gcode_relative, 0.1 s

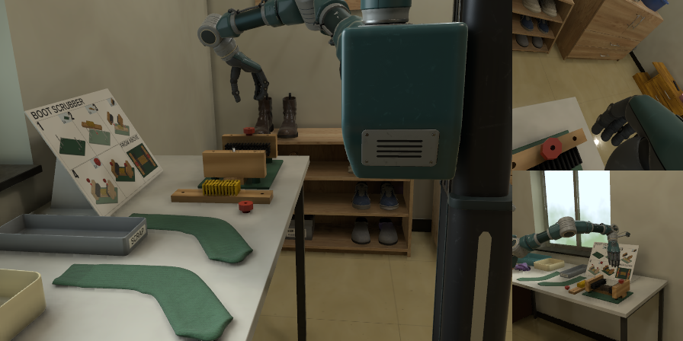R 431 -631 984, 0 1 -100, -76 -65 -1, 47, tips 15 16 124, 21 78 125, 3 78 126, -12 78 122, -28 80 109. Base. Camera 72 806 1176, 22 -94 -27, -97 -22 -5

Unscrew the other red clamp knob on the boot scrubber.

G91 G1 X1.9 Y-7.7 Z-13.7 A0.1 B-0.2 C-4.2 S47.3
